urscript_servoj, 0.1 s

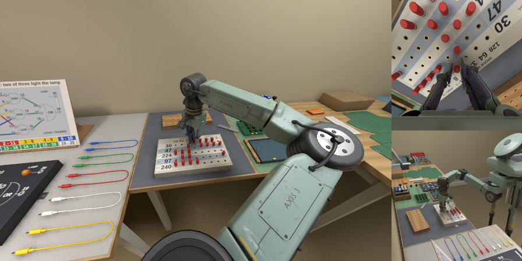R joints 67 106 -76 111 -70 96 -87, 659 -64 55, 0 0 -100, 72 70 0, 19. Torso joints 521. Base. Head -8 40. Camera 240 -12 461, 76 -11 -64, -14 -99 0
servoj([1.1696, 1.8512, -1.3298, 1.9341, -1.2197, 1.6836, -1.5230])
rq_move(216)
set_torso([0.521])
set_base([0.000, 0.000, 0.0000])
set_head([-0.1421, 0.6937])

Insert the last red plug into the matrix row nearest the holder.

servoj([1.1689, 1.8592, -1.3192, 1.9262, -1.2093, 1.6923, -1.5254])
